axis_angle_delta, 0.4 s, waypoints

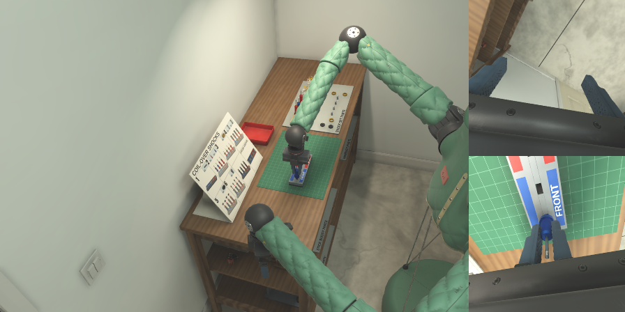R 674 -289 72, 0 0 -100, -95 32 0, 15. L 821 258 230, 0 0 -100, 0 100 0, 110. Base. Camera 755 1018 1395, 10 -73 -67, -99 -3 -12

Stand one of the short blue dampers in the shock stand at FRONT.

right position: 0.0 0.0 -1.3; rotation: -0.47 -0.87 -0.16 0.1; gripper: 0.0
left position: 0.0 0.0 0.0; rotation: -0.42 -0.91 -0.03 0.1
base: 0.0 0.0 0.0
